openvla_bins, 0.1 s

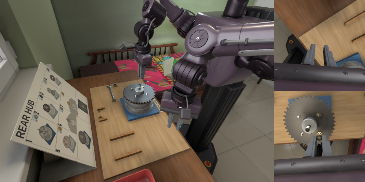R 21 -77 683, -3 79 62, -35 -59 73, 12. L 129 117 480, -2 79 61, -96 -20 22, 19. Base. Camera 552, 2 -79 -61

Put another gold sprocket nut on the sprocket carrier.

137 136 119 129 120 121 14 128 128 128 128 128 128 44 128 128 128
